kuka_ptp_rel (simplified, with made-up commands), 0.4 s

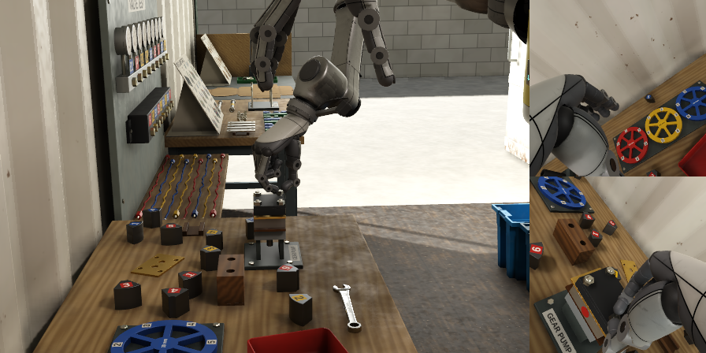R joints 85 76 -127 126 4 -29 96, 529 -253 975, 0 -1 -100, 88 48 -1, 0, tips 18 38 122, 19 61 123, 7 47 76, -11 45 67. L joints 85 102 -67 121 -92 67 -136, 498 342 1266, 0 0 -100, -100 0 0, 104, tips 9 10 133, 25 -112 135, 6 -113 135, -11 -113 131. Torso joints 831. Base. Camera 571 1071 1349, -1 -97 -25, -100 2 -2

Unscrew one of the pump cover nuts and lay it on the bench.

R: PTP_REL {A1 5.74, A2 -6.24, A3 -5.28, A4 -20.24, A5 -11.79, A6 46.91, A7 -23.69}
L: PTP_REL {A1 -0.07, A2 -0.02, A3 -0.05, A4 0.16, A5 -0.18, A6 -0.09, A7 0.20}
SET_torso({t1 1.4})
